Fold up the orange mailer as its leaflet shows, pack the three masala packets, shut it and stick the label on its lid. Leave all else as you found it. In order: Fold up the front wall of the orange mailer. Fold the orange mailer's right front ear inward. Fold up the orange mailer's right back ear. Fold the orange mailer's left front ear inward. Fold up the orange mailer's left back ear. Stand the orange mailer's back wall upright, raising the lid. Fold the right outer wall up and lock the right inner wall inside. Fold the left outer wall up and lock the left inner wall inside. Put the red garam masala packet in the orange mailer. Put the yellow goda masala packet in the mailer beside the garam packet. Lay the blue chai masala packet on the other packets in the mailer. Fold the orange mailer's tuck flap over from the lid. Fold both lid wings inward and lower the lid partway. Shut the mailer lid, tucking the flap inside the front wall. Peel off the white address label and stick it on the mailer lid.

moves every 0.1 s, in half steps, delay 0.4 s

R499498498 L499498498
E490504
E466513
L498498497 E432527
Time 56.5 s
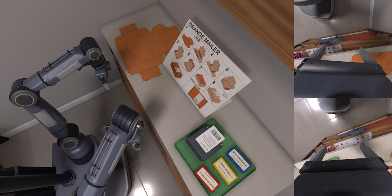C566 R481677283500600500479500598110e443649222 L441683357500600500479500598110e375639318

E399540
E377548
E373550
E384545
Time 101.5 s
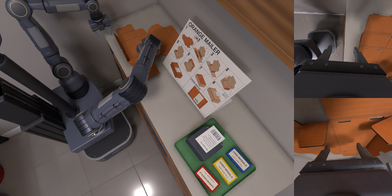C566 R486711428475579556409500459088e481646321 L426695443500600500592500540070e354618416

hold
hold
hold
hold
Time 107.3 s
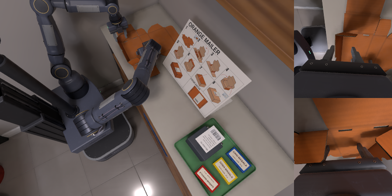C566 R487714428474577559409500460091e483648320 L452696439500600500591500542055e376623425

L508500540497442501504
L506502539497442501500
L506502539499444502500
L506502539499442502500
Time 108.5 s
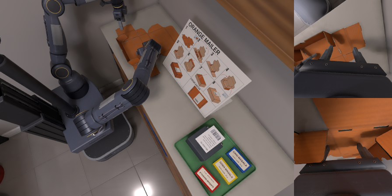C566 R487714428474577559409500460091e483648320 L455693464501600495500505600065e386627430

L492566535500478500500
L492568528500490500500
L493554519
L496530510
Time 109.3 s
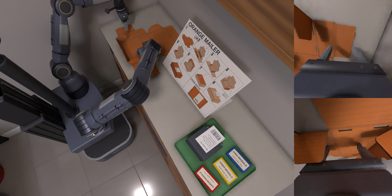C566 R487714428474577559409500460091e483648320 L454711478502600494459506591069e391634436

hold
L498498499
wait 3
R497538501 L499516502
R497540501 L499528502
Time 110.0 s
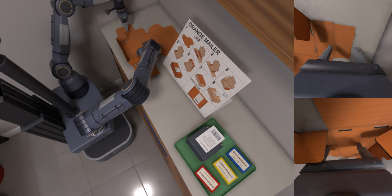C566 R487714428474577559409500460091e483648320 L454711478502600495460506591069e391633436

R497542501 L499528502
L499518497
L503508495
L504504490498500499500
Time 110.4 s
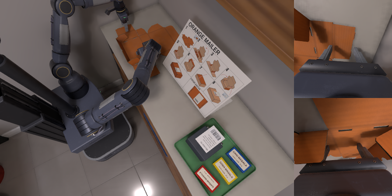C566 R487714428474577559409500460091e483648320 L454714478502600495460506591069e392634437

L508502484
L509502478
L509502482
L510500480
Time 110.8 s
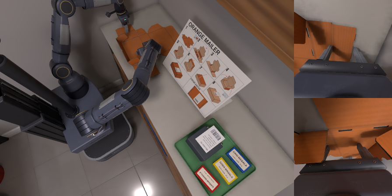C566 R487714428474577559409500460091e483648320 L454716478502600495459505591070e392634437

L510496480
L509490478
L509482478
L510478476
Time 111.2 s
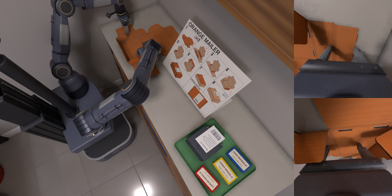C566 R487714428474577558409500460091e483648320 L454716477502600497459504591071e392634436

L511474474
L514472471
L517470466
L517474466
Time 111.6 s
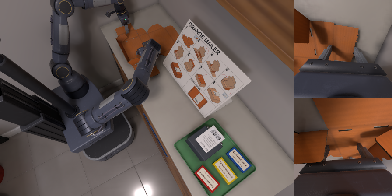C566 R487714428474577558409500459091e483648320 L454713476502600497459504591071e391633435

L511490479
L501510498
L496520514
L496518518
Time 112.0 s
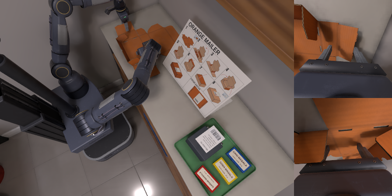C566 R487714428474577558409500459091e483648320 L455705473502600497459503591071e391631433

L511498516
L530478512
L558484501
L581498492
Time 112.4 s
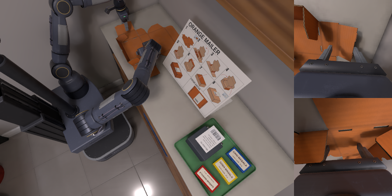C566 R487714428474577559409500459091e483649320 L455708475502600495460506591069e391632435

L594510486
L589516482
L560526479
L533532478
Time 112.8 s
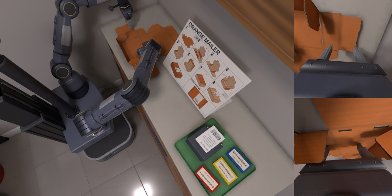C566 R487714428474577559409500459091e483649320 L466705476503600494460506591069e400638436

L511522486
hold
hold
hold
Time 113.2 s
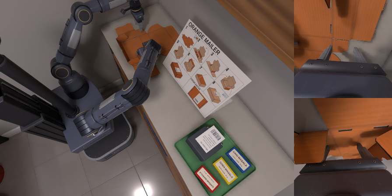C566 R487714428474577559409500459091e483648320 L480710472502600494460506591069e411646435

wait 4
L499502502
hold
L499500502
hold
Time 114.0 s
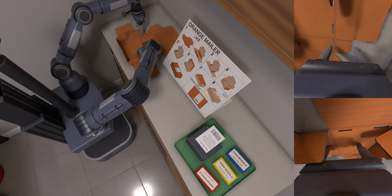C566 R487714428474577559409500459091e483648320 L480711471503600494460506591069e411646435

L500508500
L500522500
L500528500
L499522497
L500512496
L501504494
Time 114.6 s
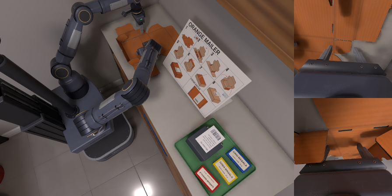C566 R487714428474577559409500459091e483648320 L480712471503600494460506591069e411646435

L505504489
L509504482
L509502482
L508502484
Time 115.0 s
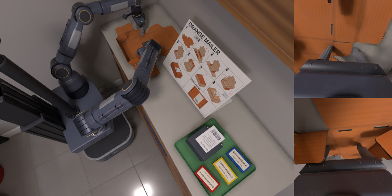C566 R487714428474577559409500459091e483648320 L480716470503600495460506591069e411646435

L509498482
L509494482496500500500
L509486482
L507480481
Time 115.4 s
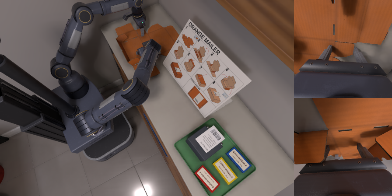C566 R487714428474577559409500459091e483648320 L481716469502600496459505591071e412645434

L509476478
L510474476
L513474472
L515474469
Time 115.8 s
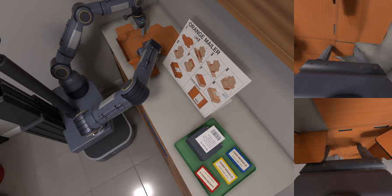C566 R487714428474577558409500459091e483648320 L481714469502600496459504591071e412645434

L510486476
L504504490
L497518508
L492524516
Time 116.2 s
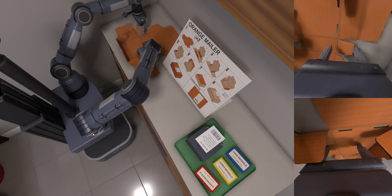C566 R487714428474577558409500459091e483648320 L482708467501600497459504591071e412644432

L493526519497500498500
L491532518
L493532515
L497526505
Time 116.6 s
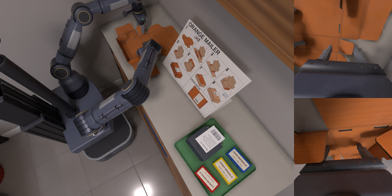C566 R487714428474577559409500459091e483649320 L482708467502600496459505591069e412645433

L502514497
L505504489
L506494487500500500496
L503484492
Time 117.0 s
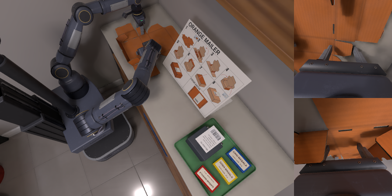C566 R487714428474577559409500460091e483648320 L480714470502600495459506591069e412646435

L503474495502500501486
L504470490503500502500
L509470482505500503489
L510472480505500503500
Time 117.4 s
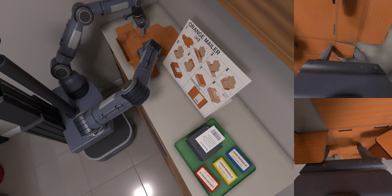C566 R487714428474577559409500460091e483648320 L481714469502600495459506591069e412645434

L511476474505500503490
L514478471
L515488469500500500493
L514502471
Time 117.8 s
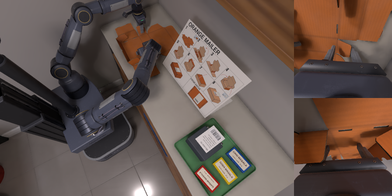C566 R487714428474577559409500460091e483648320 L482708467501600498459502591045e413644431

L513510472
L513512472
L513516472
L511520474
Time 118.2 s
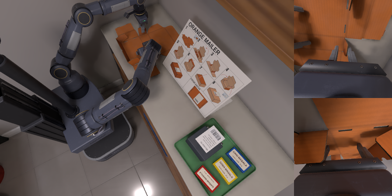C566 R487714428474577559409500460091e483648320 L485704460500600500459500591028e414642428

L509524478
L508528484
L505528489
L501522494
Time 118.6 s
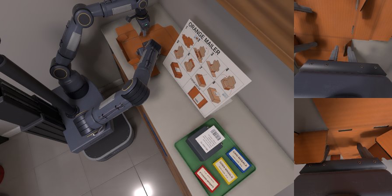C566 R487714428474577559409500460091e483648320 L488707454500600500459500591028e415642426

L499514497
L500506500
L497492505500500500503
L495474511
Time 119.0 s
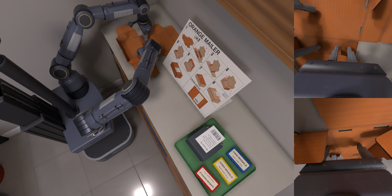C566 R487714428474577559409500460091e483648320 L489712451500600500459500591028e416643425

L492464521
L487466528
L483474534
L482482540
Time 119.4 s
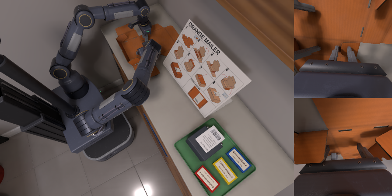C566 R487714428474577559409500460091e483648320 L489712451500600500459500591028e416642425

L486492534
L491498518
L498500503
hold
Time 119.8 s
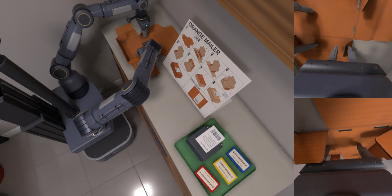C566 R487714428474577559409500460091e483648320 L486706457500600500459500591031e414642427

hold
hold
R494520501 L498476503
R488500504493500496495 L497454505500504500504
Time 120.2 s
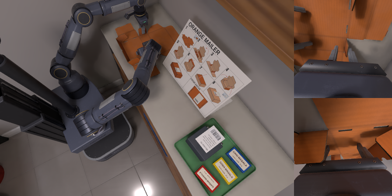C566 R487714428474577559409500460091e483648320 L485705460500600500459500591031e414642428

R471486505487500494500 L497452505501518498500
R450476504480498490490 L496464502500536500511
R440482498475498487500 L493478503500550500500
R439498495474500486493 L496490502500558500510
R458514495480502490500 L498498503500560500500
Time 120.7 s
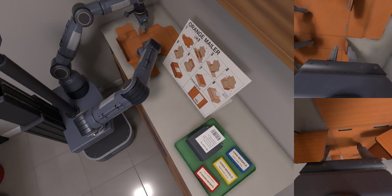C566 R486714428475579556409500460091e481646322 L485699461500600500461500592031e413642428

R480522497489500495500 L498502503500560500507
R495526497 L499502502500562500500
R497520498 L499500502502560501508
R498522499 L499502502501560498500
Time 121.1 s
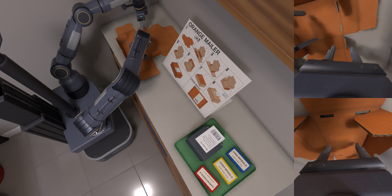C566 R474711428482589541409501459080e471639330 L484695462500600500498500600049e413643429

R498528499 L498504503501560498507
R498530499 L497506505500562500500
L500508504500560500507
L500510504500560500500
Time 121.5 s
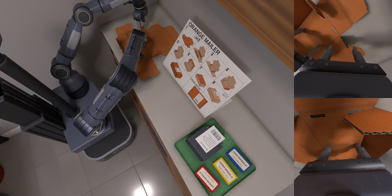C566 R473714428483590539409500459080e471639331 L484695463500600500541500591064e413643431

L499512502500558500500
L497528501500542500500
L497544501500524500500
L497554501
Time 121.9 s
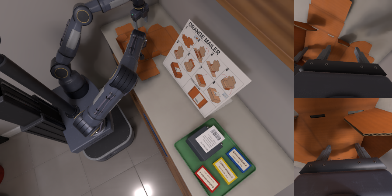C566 R473714428482590540409500459080e472640331 L484697464500600500577500564078e413644432

L497554501
L497532501
L500512500
hold
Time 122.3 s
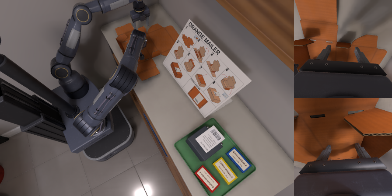C566 R473714428482590540409500459080e472640331 L484704464500600500591500541078e411645434

hold
hold
L498498499
R498532499 L497498498
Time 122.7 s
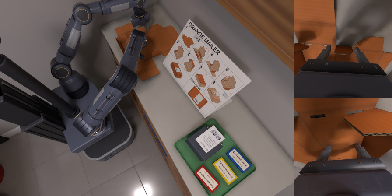C566 R473714428482590540409500459080e472640331 L484710464500600500591500541078e411646435

R498536499 L492498495500502500500
R498538499 L484498492
L478498491
L476496490499500502506
L474490489499500506500
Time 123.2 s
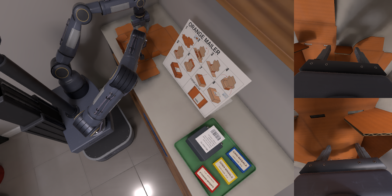C566 R473714428482590540409500459080e472640331 L483710463500600500591500541078e410645435

L471484489496500510510
L470482488495500511500
L468480487494498513509
L465480485493498515500
